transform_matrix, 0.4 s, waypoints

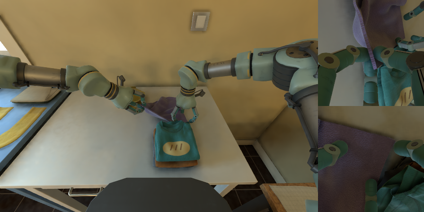R 551 -121 841, 0 -1 -100, -100 6 0, 66, tips 0 -41 147, 36 20 147, -35 21 147. L 538 77 924, 33 -58 -74, 37 -64 67, 3, tips 0 12 145, 7 -5 144, -8 -5 145. Base. Head 0 41. Camera 111 0 1304, 75 0 -66, 0 -100 0
right matrix: -0.061 -0.998 -0.001 0.551 -0.998 0.061 -0.006 -0.121 0.006 0.000 -1.000 0.841; gripper: 0.066; thumb: 0.000 -0.041 0.147; index: 0.036 0.020 0.147; middle: -0.035 0.021 0.147
left matrix: 0.867 0.369 0.334 0.538 0.498 -0.644 -0.581 0.077 0.001 0.670 -0.742 0.924; gripper: 0.003; thumb: 0.000 0.012 0.145; index: 0.007 -0.005 0.144; middle: -0.008 -0.005 0.145
base: 0.000 0.000 0.000
head: -0.001 0.719

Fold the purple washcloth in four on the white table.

right matrix: -0.061 -0.998 -0.001 0.550 -0.998 0.061 -0.006 -0.121 0.006 0.000 -1.000 0.827; index: 0.035 0.021 0.147
left matrix: 0.867 0.369 0.335 0.538 0.498 -0.644 -0.580 0.077 0.001 0.670 -0.742 0.924; gripper: 0.000; thumb: 0.000 0.006 0.143; index: 0.000 0.000 0.140; middle: 0.000 0.000 0.141
head: -0.001 0.721
